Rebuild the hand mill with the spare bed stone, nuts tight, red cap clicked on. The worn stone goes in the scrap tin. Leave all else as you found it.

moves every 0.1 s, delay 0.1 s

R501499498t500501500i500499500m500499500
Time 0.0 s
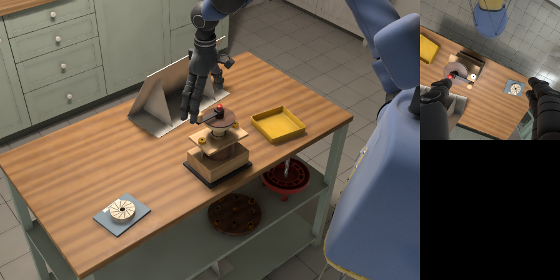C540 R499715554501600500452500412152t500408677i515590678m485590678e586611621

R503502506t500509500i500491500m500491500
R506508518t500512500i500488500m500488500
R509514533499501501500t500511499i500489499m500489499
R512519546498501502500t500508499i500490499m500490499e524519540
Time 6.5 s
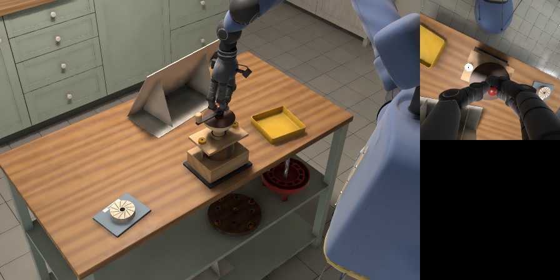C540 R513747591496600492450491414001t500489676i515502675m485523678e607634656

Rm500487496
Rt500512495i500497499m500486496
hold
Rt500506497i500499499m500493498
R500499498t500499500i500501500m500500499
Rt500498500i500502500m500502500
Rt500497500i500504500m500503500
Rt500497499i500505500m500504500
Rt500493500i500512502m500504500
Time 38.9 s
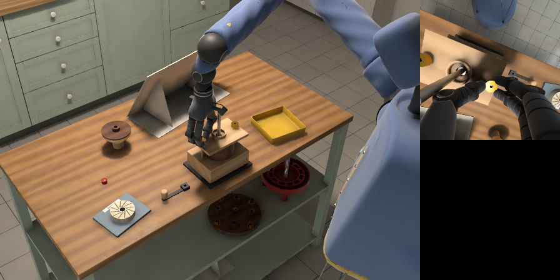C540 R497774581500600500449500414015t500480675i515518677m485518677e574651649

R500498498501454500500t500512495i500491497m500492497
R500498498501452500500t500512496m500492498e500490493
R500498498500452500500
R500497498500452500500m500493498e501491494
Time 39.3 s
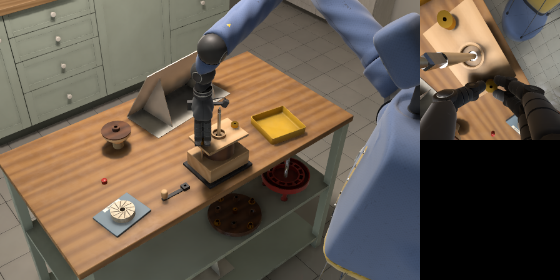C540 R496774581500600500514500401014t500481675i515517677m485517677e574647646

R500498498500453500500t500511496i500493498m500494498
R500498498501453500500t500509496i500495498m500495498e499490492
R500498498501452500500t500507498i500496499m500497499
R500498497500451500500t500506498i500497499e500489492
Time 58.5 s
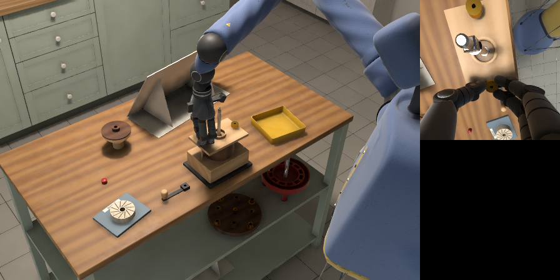C540 R496773581500600500548500412014t500481676i515518677m485517677e574645645

R501498498501453500500t500508497i500494498m500496499
R501498497501451500500t500507497i500495498
R501499498500450500500t500507498i500496499m500497499e500490493
R501498498500450500500t500506498
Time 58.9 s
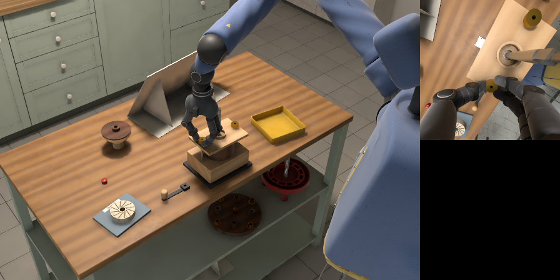C540 R496773580500600500594500467015t500481676i515518677m485517677e574640642

R501498498500453500500t500505498i500497499m500498499
R501499498500468500500t500502499i500499499m500499499
R501499499500485500500t500499500i500501500m500501500e500497497
Rt500498500i500502500m500502500
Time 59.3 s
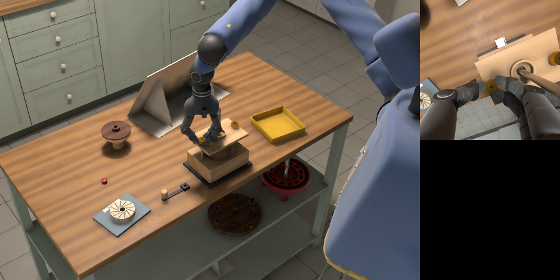C540 R496773580500600500597500523016t500480676i515518677m485518677e574636639

Rt500498500i500503500m500503500
hold
Rt500499500
R500498499500503500500
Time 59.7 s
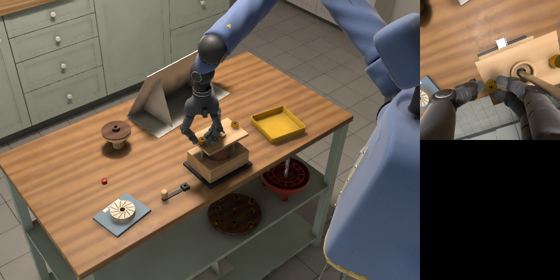C540 R496773580500600500597500524021t500477676i515521677m485520677e575635638

R500498499500520500500
R501499499500539500500e499512508
R501500499500548500500m500501500
R501499499500550500500t500499500i500501501m500502501
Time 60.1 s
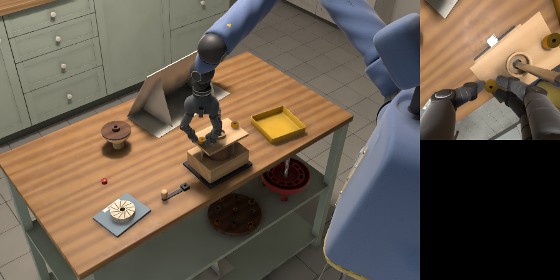C540 R496773580500600500599500486022t500477676i515521677m485521677e575637640

R500499499500549500500e498513509
R501499499500548500500t500499500
R501499498500548500500i500501500e498512507
R502499499500548500500t500499500m500501500
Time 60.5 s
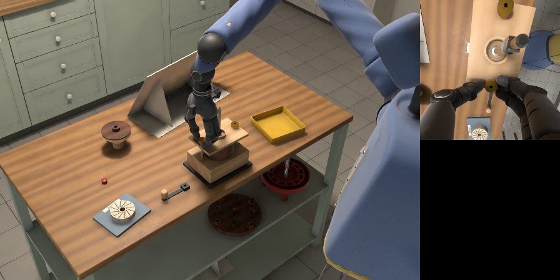C540 R496773581500600500563500423024t500476676i515523678m485523678e575643644

R501498499500547500500
R501499499500547500500e498512506
R501499499500547500500t500504500i500496500m500496500
R502499498500547500500t500503499i500497499m500498499e498512506
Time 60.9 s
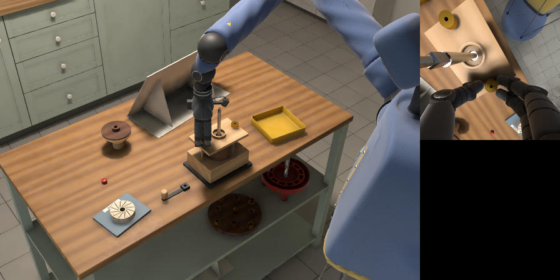C540 R496773581500600500497500400025t500475676i515523678m485523678e574648647

R502499498500545500500t500502500i500497500m500498500
R501499499500531500500t500503499i500497499m500497499
Rt500510497i500493498m500492498
R500499498500485500500t500515494i500488496m500488496e500496497
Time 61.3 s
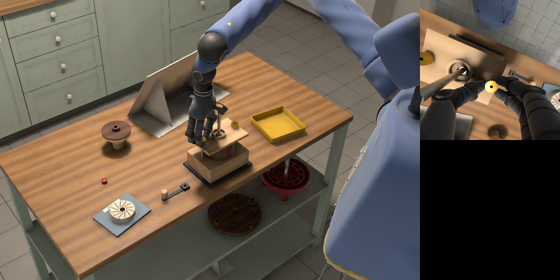C540 R497773581500600500446500416018t500479676i515519678m485520677e574652650

R500499498500463500500
R499498498501454500500t500514495i500488496m500490497
R500498498501452500500t500513495i500490496m500491497e500490494
R500498498500452500500i500490497m500492498
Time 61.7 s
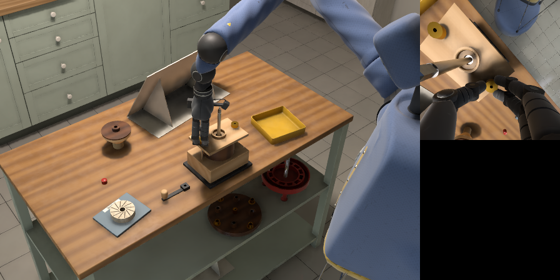C540 R496773581500600500496500400013t500481675i515517677m485517677e574649648

R500498498500452500500t500511496i500491497m500493498e501490494
R500498498501452500500t500510496i500493497m500494498
R500498498501453500500t500509497i500493498m500495498
R500498498500453500500t500508497i500494498e500491493
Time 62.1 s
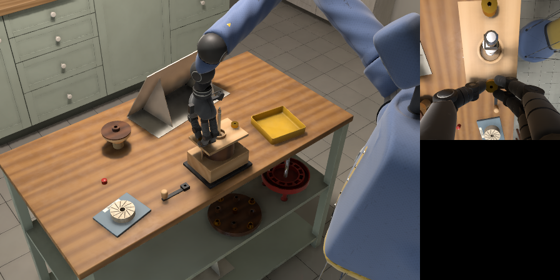C540 R496773581500600500563500422014t500481675i515517677m485517677e574644645

R500498498500451500500i500495498m500496498
R501498498501450500500t500507498m500496499e500489491
R501499498501450500500i500495498
R501498498500453500500t500505498i500496499m500497499e500490492
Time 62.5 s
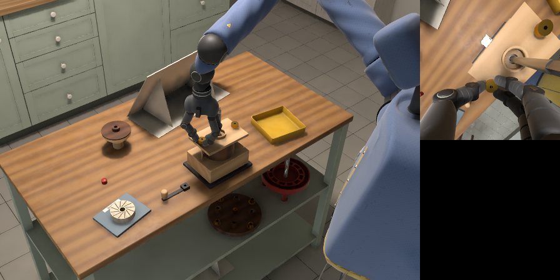C540 R496773580500600500599500485015t500480676i515518677m485517677e574639641

R501499498500468500500t500502499i500499500m500499500
R501499499t500499500i500501500m500501500
R501499500500516500500t500498500i500502500m500502500
R501499500500539500500t500498500i500503500m500503500e499512509
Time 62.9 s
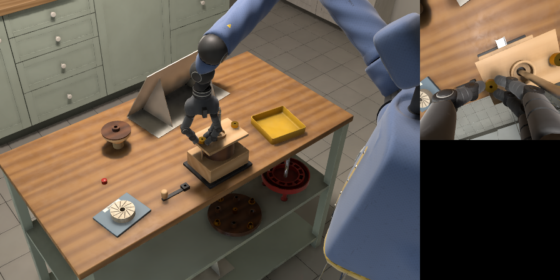C540 R496773580500600500598500519017t500479676i515519678m485518677e575635638

R500499500500549500500
R500499499500550500500e499514510
R501499498500549500500
R501499499500548500500e499513509
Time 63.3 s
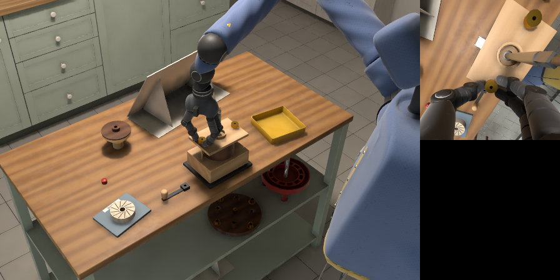C540 R496773581500600500587500450021t500477676i515521678m485521677e575640642

R501499499500547500500i500501500
R501499499500547500500t500499500m500501500e499512508
R501499499500548500500i500502500m500502500
R501499499500548500500t500499500e499513507
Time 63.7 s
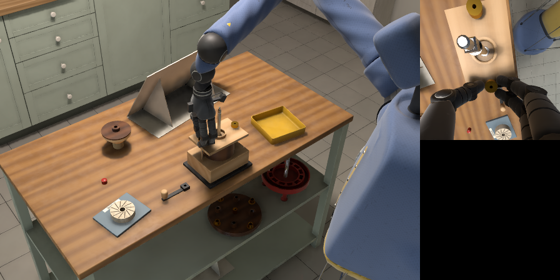C540 R496773581500600500532500405022t500477676i515522678m485521677e574645646

R501499498500547500500t500500501i500500501m500501501
R502499498500547500500t500504499i500496499m500497500e499512507
R502499498500545500500t500503500i500496500m500496500
R501499499500530500500t500505499i500496499m500496499
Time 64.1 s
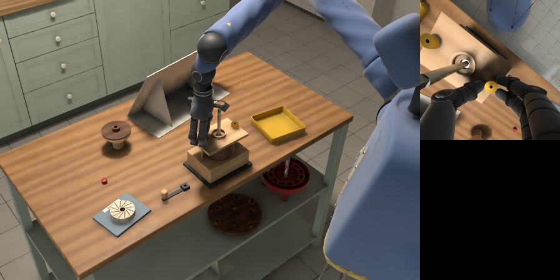C540 R497773581500600500463500407021t500478676i515521678m485521678e574650648

R500499498t500510496i500493497m500492497
R500499498500485500500t500515494i500489496m500489496e500496498
R500498498501464500500
R499497498501454500500t500514495i500489497m500491497
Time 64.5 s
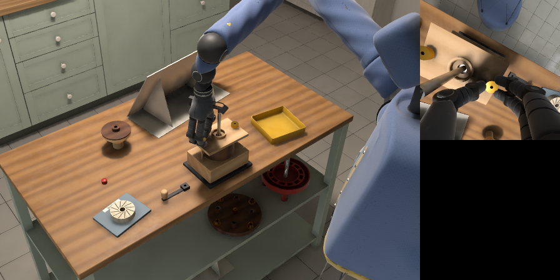C540 R497774581500600500462500408014t500481675i515518677m485518677e574651649

R499498498500452500500m500491497e501491494
R500498498500452500500i500490497
R500498498500452500500t500513495i500491497m500492498
R500498498500452500500t500511496i500493498m500494499e500491494
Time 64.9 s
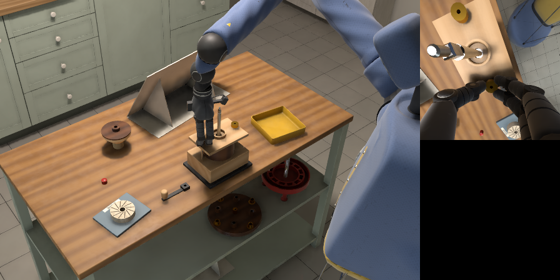C540 R496773581500600500531500405013t500481676i515517677m485517677e574646646

R500498498500453500500t500510497m500495499
R501498498501452500500t500508497i500495498m500496499e500490492
R501498498501451500500t500507498i500496499m500497499
R501498498500451500500t500505498i500497499m500499499e500489492
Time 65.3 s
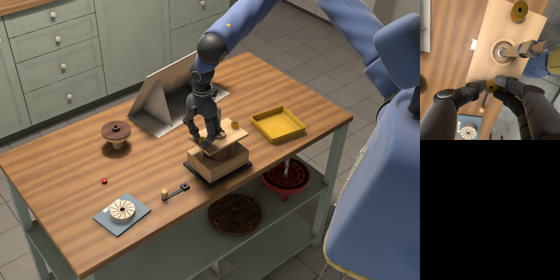C540 R496773580500600500586500450014t500481676i515518677m485517677e574642643

R501498498500451500500t500504499i500498500m500500499
R501499498500453500500t500502499i500499499m500501500
R501499498500468500500t500501500i500499500m500499500
Rt500499500i500501500m500500501
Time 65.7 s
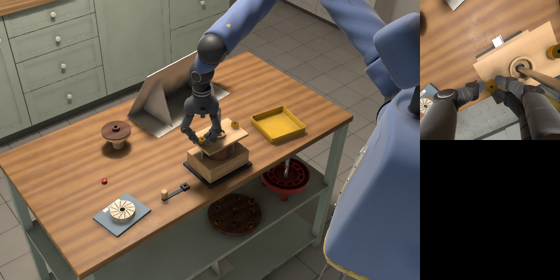C540 R496773580500600500599500517016t500480676i515518678m485519677e574637639

R501499499500515500500t500498500i500502500m500501500e500503502
R501499500500538500500t500497500i500503500m500503500
R501499500500548500500i500503500
R501499500500550500500e499514510
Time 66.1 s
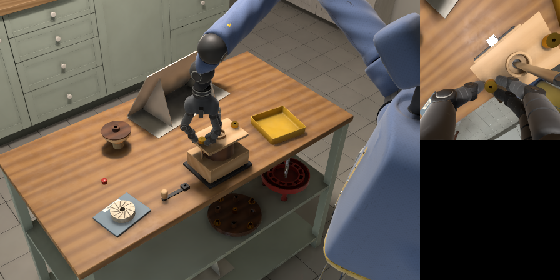C540 R496773580500600500599500486021t500477677i515521678m485520677e575638640

R500499499500550500500m500501500
R501499498500550500500m500501500e498513508
R501499499500549500500
R501498499500548500500t500499500i500501500m500501500
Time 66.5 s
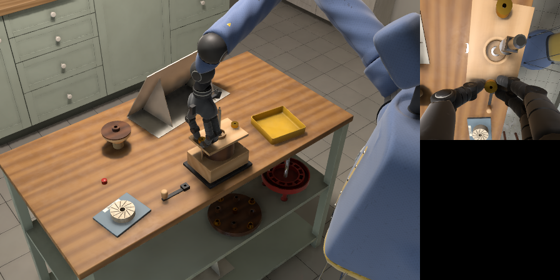C540 R496773581500600500562500422023t500476677i515522678m485522678e575643644

R501499499500547500500e499512506
R501499499500547500500m500501500
R501498498500547500500t500501500
R502499498500547500500t500506498i500496499m500497499e498511506
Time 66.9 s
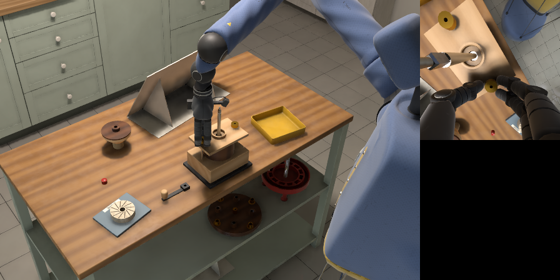C540 R496773581500600500505500400025t500475677i515523678m485522678e575648647

R502500498500543500500t500504500i500496500m500496500
R501499498500529500500t500505498i500496499m500496499
R500499498500509500500t500510496i500493498m500493498
R500498499500483500500t500515494i500490496m500490496e500496497
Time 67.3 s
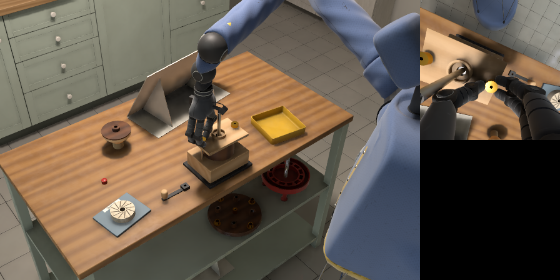C540 R497773581500600500447500415017t500479676i515519677m485520677e574652650

R500497499501464500500
R500497498501471500500t500514495i500489496m500490497
hold
R500497498500498500500
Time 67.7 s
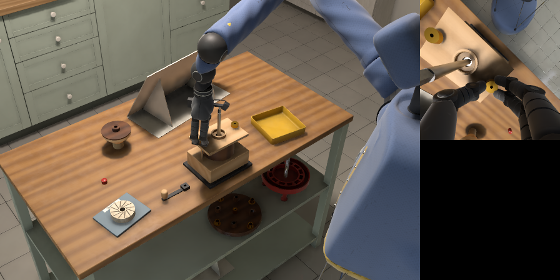C540 R497773581500600500480500402014t500481675i515518677m485518676e574649648

Rt500515494
hold
R501497498500498500500
R500497498500482500500
R500497498500464500500e501492496
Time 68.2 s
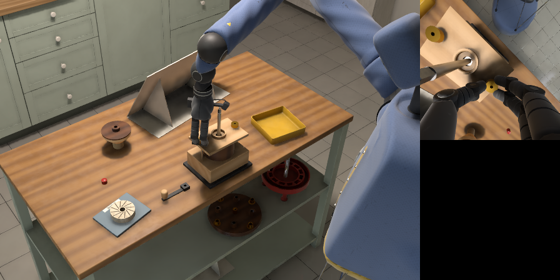C540 R497773581500600500482500402014t500481675i515518677m485517677e574649648

R500496498500455500500
R500496497501453500500
R500496498501452500500e501489492
R500496497500451500500e502487492
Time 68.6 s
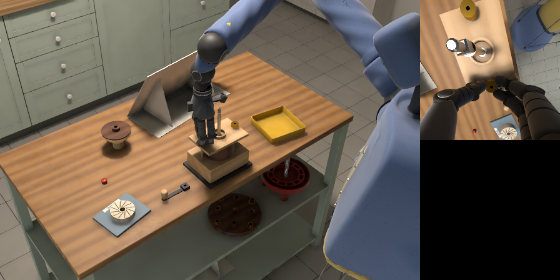C540 R496773581500600500542500409014t500481676i515518677m485517677e574646646

R501496497500450500500e501489493
R501496498500450500500e501489493
R501496498501451500500e501489492
R501496498501451500500e501489492
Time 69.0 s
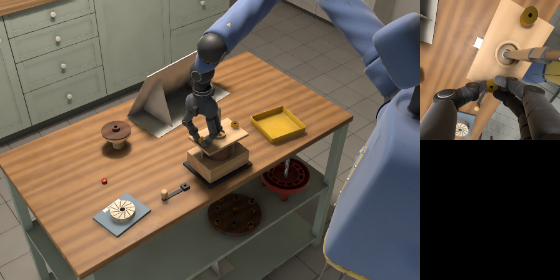C540 R496773580500600500588500453013t500481676i515517677m485517677e575640642

R501497498500457500500e500492493
R500499498500475500500
hold
R500499499500499500500
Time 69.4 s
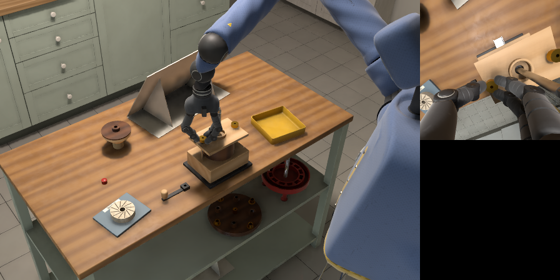C540 R496772580500600500598500519013t500482676i515518677m485517677e575635639

hold
hold
R501490498
R499482498500501500500
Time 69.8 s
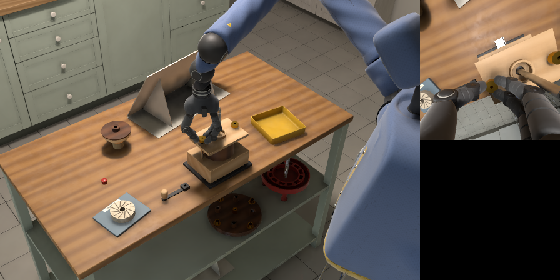C540 R496772580500600500598500520013t500482676i515518677m485517677e575635639

R489481498500504500500
R477487499500508500500
R461499499500513500500
R450510499500519500500e464518482
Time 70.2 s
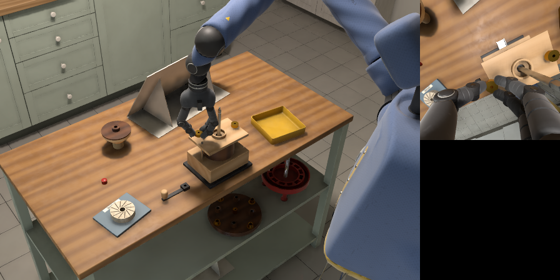C540 R491766580500600500599500514013t500482676i515518677m485517677e575633637

R445519499501524500500
R445523499501527501500
R448527499501528501500
R450530499501529501500
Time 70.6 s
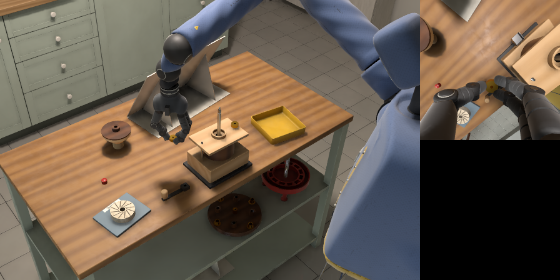C540 R468773580501600500598499480013t500482676i515518677m485517677e558643629

R453533499501528501500e463541482
R457535499501527502500e466541482
R463534499501523502500e471540484
R470534499500519502500e475538486
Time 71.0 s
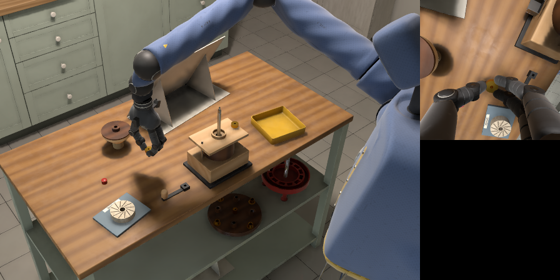C540 R447788581501600500581499442013t500482676i515518677m485517677e542660621

R478532499500514502500e480535490
R485530499501511502500e485530493
R492526499501507501500
R497522499501504501500
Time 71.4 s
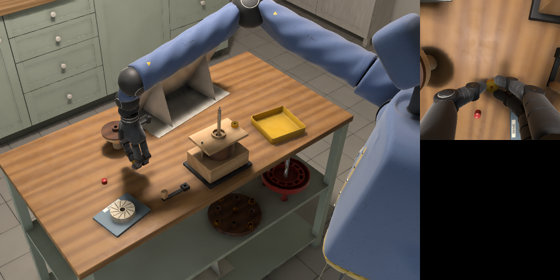C540 R436802581501600500566499425013t500482676i515518677m485517677e533674616

R500516499
R501511498500501501500
R501504499
hold
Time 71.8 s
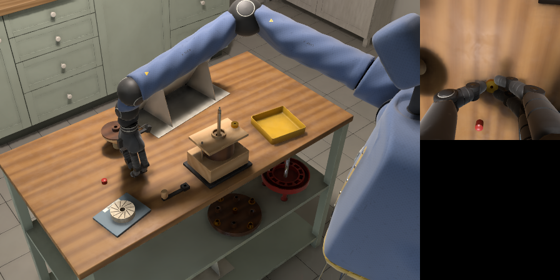C540 R436810580500600500563500422013t500482675i515518677m485517677e531680616

hold
Rt500511496i500492498m500493498
Rt500504498i500497499m500498499
R500498499t500499500i500501500m500501500
Rt500498500i500502500m500502500
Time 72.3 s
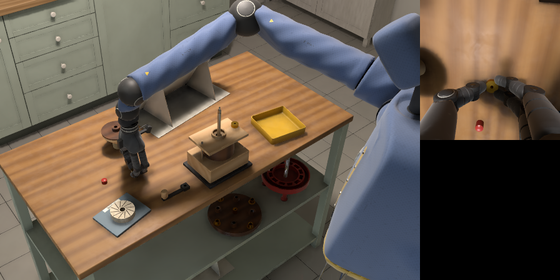C540 R436810581500600500563500422014t500481675i515518677m485518677e531680616

R501498499t500497500i500503500m500503500
R501495499t500496500i500504500m500504500
R501483499
R504470499500502500500t500497500i500502500
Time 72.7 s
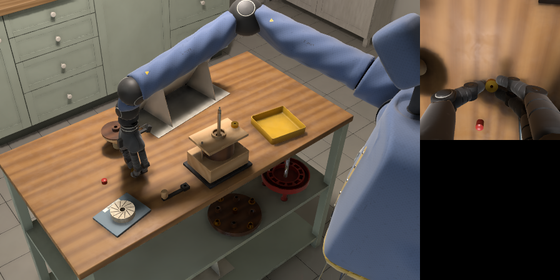C540 R436809581500600500563500422022t500477676i515522677m485522677e532679616

R513457501500505500500t500498500i500502500m500502500
R522449504500508500500t500498501m500502501e519470514
R529446507500511500500t500498501i500502501m500502501e524469519
R534448507500513499500e528471522
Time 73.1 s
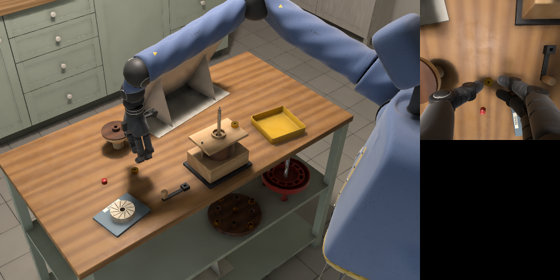C540 R442790582499600500556501417027t500474676i515524677m485524677e538668621

R537451508500514499500e529474523
R538452509500515499500m500501500e531476523
R540453509499516498500e533478523
R543455509499517498500e535479523
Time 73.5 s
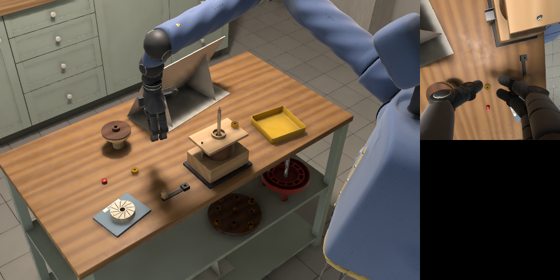C540 R458769587498600501537501407029t500474677i515526678m485525678e553655632

R544457510500517499500e536480523
R546458510500518499500e538482523
R547461510499518498500e539485522
R549463510499518498500e540488522
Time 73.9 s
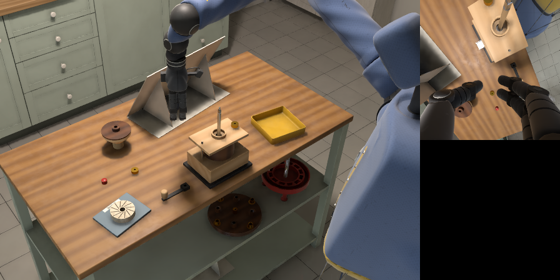C540 R477751591498600500511501401029t500474677i515526678m485525678e570646643

R551466512500518498500e543489522
R553470512500517498500e545490522
R556479513500517498500e546496524
R557488513499516499500e548500524
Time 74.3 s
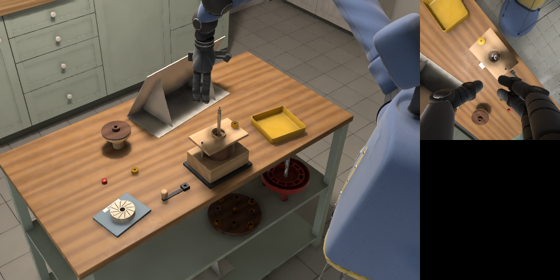C540 R497739596499600500488500401029t500474677i515526678m485525678e591640653

R553506512499514499500e547494517
R546524510500513498500e540487507
R533539506500512498500e525489502
R521547503499511499500e509505506
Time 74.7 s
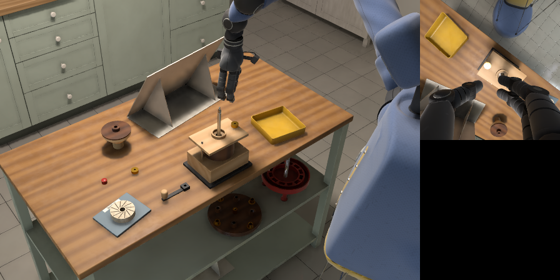C540 R521743602499600501465500406029t500474677i515526678m485525678e611636659

R511544501499508499500e498517511
R505534500500505500500e494519510
R502518500
hold
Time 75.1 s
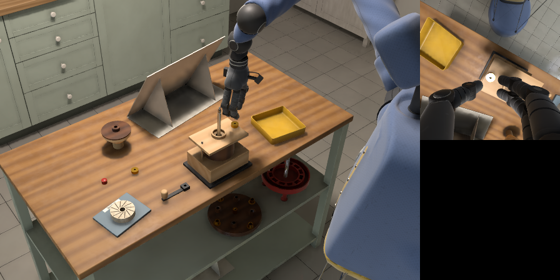C540 R525761604500600500455500411029t500474677i515526678m485525678e611640662

hold
R501498497500500500500
R500500498
R500508499
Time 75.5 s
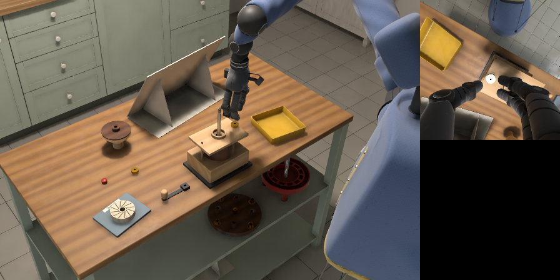C540 R525761603500600500455500411029t500474677i515526678m485525678e611641662

R500516499
R500521499
R501522498t500504500i500495500m500496500e493513505
R501517498t500505500m500495500e495510504
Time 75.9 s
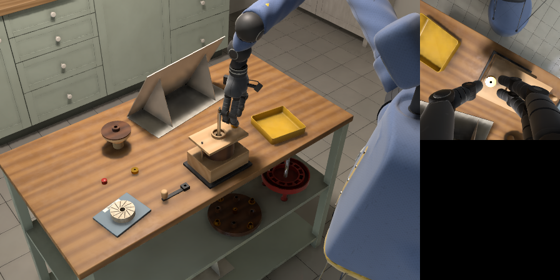C540 R525769604500600500455500411029t500474677i515526678m485525678e608645664

R501512498t500505500i500495500e497508504
Rt500502500i500498500m500499500
Rt500507497i500494498m500495498
R500499499t500512495i500491496m500491497
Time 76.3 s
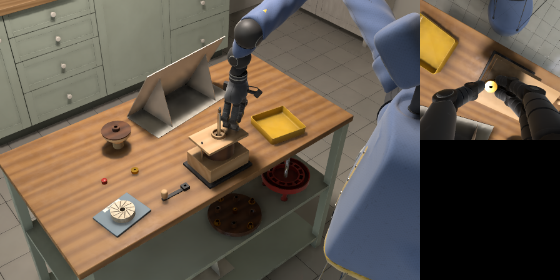C540 R525774603500600500455500411020t500478677i515520678m485521678e606647664

Rt500514494i500489496m500490496
R500498498i500492497
Rt500513495m500491497
R500498498500497500500t500514494i500491497
R500498498500480500500t500515494m500491497
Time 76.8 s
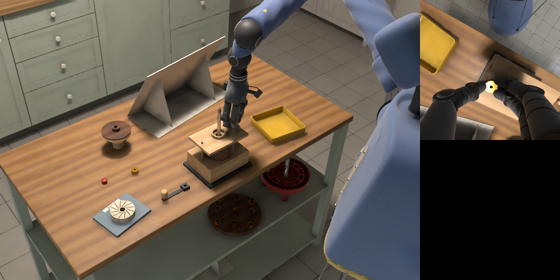C540 R525774604500600500455500411014t500481675i515516676m485518676e606647664

R499498498500462500500e501497499
R499498498500454500500m500491497
R499498498501452500500e500495497
R499498498501452500500
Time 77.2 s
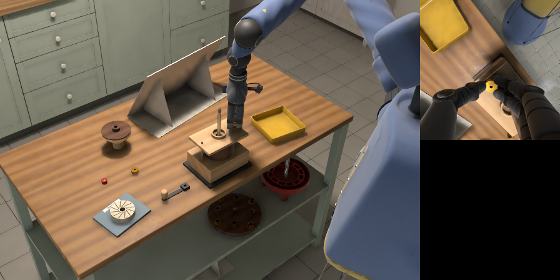C540 R525774604500600500500500400013t500481675i515516676m485517676e606646664

R499498497500452500500e500494497
R499498497500452500500
R500498497501452500500e500495497
R500498497501452500500
